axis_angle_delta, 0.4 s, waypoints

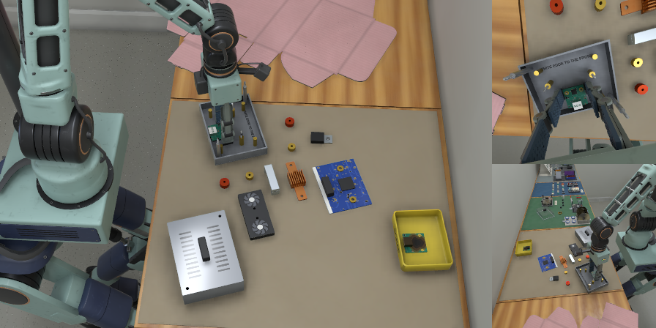R 309 169 33, 0 0 -100, 31 -95 0, 47. Base. Camera 417 -712 1176, -4 56 -82, 100 6 -1

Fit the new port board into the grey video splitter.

position: 0.0 0.0 0.2; gripper: 4.7
base: 0.0 0.0 0.0
